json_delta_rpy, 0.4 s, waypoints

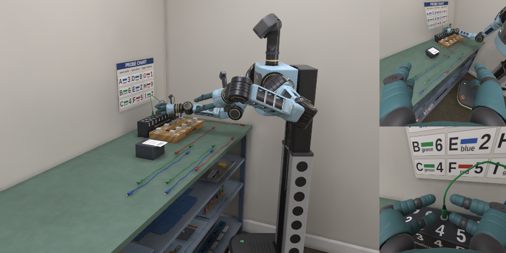R 686 -449 152, 98 -17 -6, -17 -99 0, 21, tips 19 -18 110, 19 19 109, -19 18 109, -19 -19 109. L 361 461 392, 31 -86 -40, -94 -34 0, 112, tips 19 66 131, 19 -66 131, -19 -66 131, -19 66 131. Base. Camera 443 1759 685, 1 -96 -28, -100 -1 0

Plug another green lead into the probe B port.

{"right": {"position": {"x": -39.7, "y": 13.9, "z": 43.9}, "rotation": {"roll": 0.0, "pitch": 1.3, "yaw": 7.9}, "thumb": {"thumb_x": 0.0, "thumb_y": -0.6, "thumb_z": 0.2}, "index": {"index_x": 0.0, "index_y": -0.1, "index_z": 0.1}, "middle": {"middle_x": 0.0, "middle_y": 0.4, "middle_z": 0.1}, "ring": {"ring_x": 0.0, "ring_y": 0.3, "ring_z": -0.1}}, "left": {"position": {"x": 0.0, "y": 0.4, "z": -0.2}, "thumb": {"thumb_x": 0.0, "thumb_y": 0.1, "thumb_z": 0.0}}, "base": {"forward": 0.0, "left": -0.1, "turn_left": 0.0}}
